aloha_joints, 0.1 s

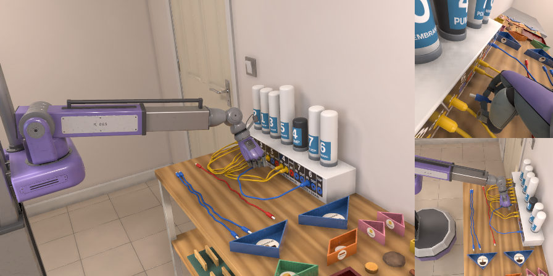R joints 12 80 217 -25 -64 95, 792 -212 32, 28 19 -94, -3 -98 -21, 0, tips 15 36 106, 19 57 103, 7 32 69, -8 28 63, -17 31 56. Torso joints 707. Base. Camera 30 -1441 767, 38 85 -38, 89 -44 -11
[0.206, 1.402, 0.217, -0.442, -1.118, 1.652, 0.00, 0.015, 0.036, 0.106, 0.019, 0.057, 0.103, 0.007, 0.032, 0.069, -0.008, 0.028, 0.063, -0.017, 0.031, 0.056, 0.707, 0.000, 0.000, 0.000]

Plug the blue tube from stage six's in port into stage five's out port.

[0.205, 1.403, 0.221, -0.448, -1.129, 1.674, 0.00, 0.019, 0.050, 0.095, 0.022, 0.044, 0.095, 0.007, 0.033, 0.069, -0.009, 0.028, 0.062, -0.016, 0.031, 0.057, 0.707, 0.000, 0.000, 0.000]
